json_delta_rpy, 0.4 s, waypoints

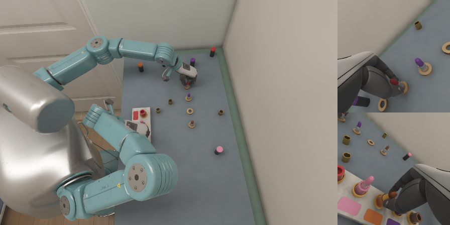R 379 -129 82, 0 0 -100, 77 -64 0, 8, tips 16 31 125, 16 62 126, 7 45 62. L 705 -6 42, 0 0 -100, -86 51 0, 3, tips 15 -34 125, 15 -60 126, 6 -43 74. Base. Camera 357 -404 799, 22 38 -90, 83 -55 -3

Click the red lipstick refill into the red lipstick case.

{"right": {"position": {"x": 3.8, "y": -1.1, "z": 27.9}, "grip": 0.19, "thumb": {"thumb_x": -0.1, "thumb_y": -9.4, "thumb_z": 0.0}, "index": {"index_x": 0.1, "index_y": 8.5, "index_z": 0.0}, "middle": {"middle_x": 0.0, "middle_y": 0.0, "middle_z": 2.0}}, "left": {"position": {"x": 0.3, "y": 0.2, "z": 20.0}, "grip": 0.00, "thumb": {"thumb_x": 1.5, "thumb_y": -15.6, "thumb_z": -6.1}, "index": {"index_x": 2.6, "index_y": 14.6, "index_z": -6.1}, "middle": {"middle_x": 0.0, "middle_y": -0.2, "middle_z": -4.9}}, "base": {"forward": 0.1, "left": 0.1, "turn_left": 0.0}}
